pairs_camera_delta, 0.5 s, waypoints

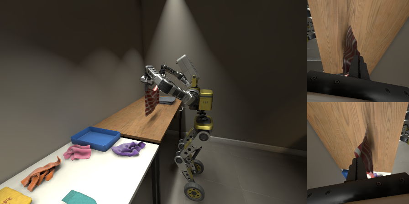R 55 -218 1532, -34 93 12, 90 36 -23, 2. L -68 -118 1209, -15 77 61, -90 -36 23, 2. Base. Camera 1430, -3 -96 -29

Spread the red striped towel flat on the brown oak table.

R: position x=-66 y=+6 z=+29 rotation rx=+0.2 ry=-1.9 rz=+4.5 | L: position x=-67 y=+1 z=+21 rotation rx=+2.8 ry=-1.1 rz=+3.7 grip=-1 | base forward=+0 left=+0 turn_left=+0.0
